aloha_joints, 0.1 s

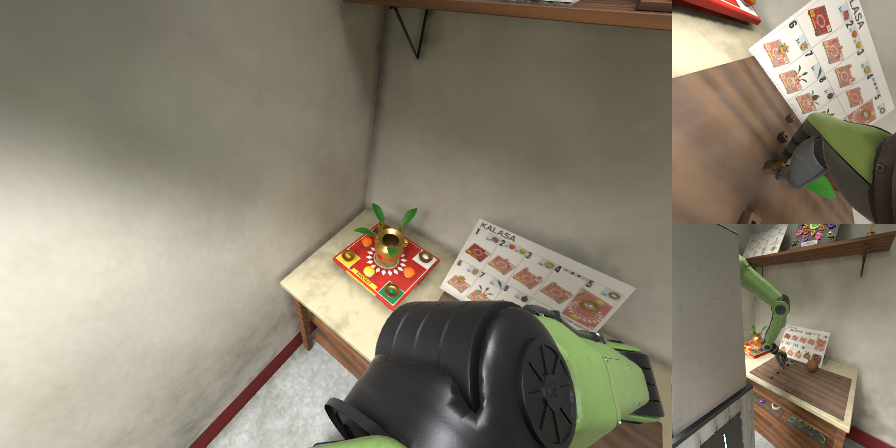R joints -50 39 79 -57 109, -47 -537 806, -37 2 -93, -2 -100 -1, 0, tips 15 38 124, 16 58 125, 6 44 69, -10 41 60. Torso joints 892. Base. Head -50 45. Camera 102 -63 1650, 46 -54 -71, -77 -64 0
[-0.879, 0.686, 1.386, -0.993, 1.894, 0.00, 0.015, 0.038, 0.124, 0.016, 0.058, 0.125, 0.006, 0.044, 0.069, -0.010, 0.041, 0.060, 0.892, 0.000, 0.000, 0.000, -0.872, 0.784]

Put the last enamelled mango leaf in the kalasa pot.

[-0.877, 0.686, 1.384, -0.992, 1.893, 0.01, 0.016, 0.045, 0.122, 0.017, 0.051, 0.122, 0.006, 0.044, 0.066, -0.010, 0.042, 0.057, 0.892, 0.000, 0.000, 0.000, -0.872, 0.784]
